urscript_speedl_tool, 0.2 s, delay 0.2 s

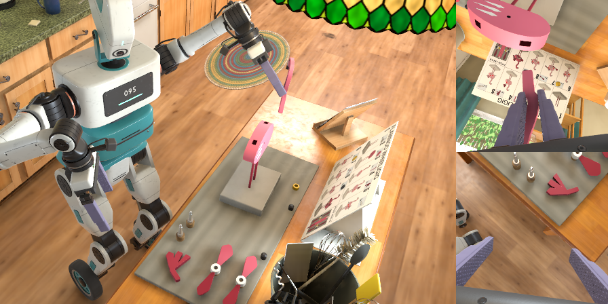R -245 949 825, 26 97 4, 13 0 -99, 128. L 231 776 1183, 60 74 -31, 5 34 94, 19. Base. Camera 1148, 6 66 75, 100 -9 0

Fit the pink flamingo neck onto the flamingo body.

speedl(in_tool([0.000, 0.000, 0.000, 0.00, 0.00, 0.00]), a=5) # right
rq_move(0) # right
speedl(in_tool([0.115, -0.052, 0.025, -0.02, -0.01, 0.82]), a=5) # left
rq_move(255) # left
set_base([0.000, 0.000, 0.00])
